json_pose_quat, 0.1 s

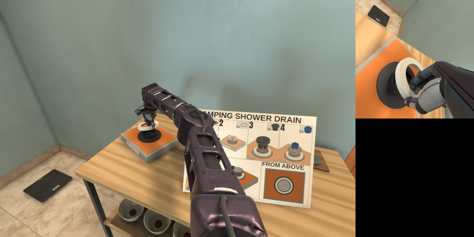R 507 -610 116, -22 -11 -97, 89 -43 -16, 10, tips 13 27 104, 21 49 106, 5 51 105, -8 36 47, -19 35 42. Base. Head -62 29. Camera 93 -84 524, 41 -77 -49, -88 -47 0
{"arm": {"position": [0.507, -0.610, 0.116], "rotation": [0.014, -0.836, -0.534, 0.124], "gripper": 0.010, "thumb": [0.013, 0.027, 0.104], "index": [0.021, 0.049, 0.106], "middle": [0.005, 0.051, 0.105], "ring": [-0.008, 0.036, 0.047], "little": [-0.019, 0.035, 0.042]}, "base": [0.000, 0.000, 0.000], "head": [-1.086, 0.509]}

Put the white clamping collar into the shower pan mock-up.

{"arm": {"position": [0.507, -0.611, 0.117], "rotation": [0.013, -0.836, -0.534, 0.124], "gripper": 0.000, "thumb": [0.016, 0.047, 0.096], "index": [0.018, 0.036, 0.100], "middle": [0.004, 0.042, 0.101], "ring": [-0.008, 0.035, 0.047], "little": [-0.018, 0.035, 0.042]}}
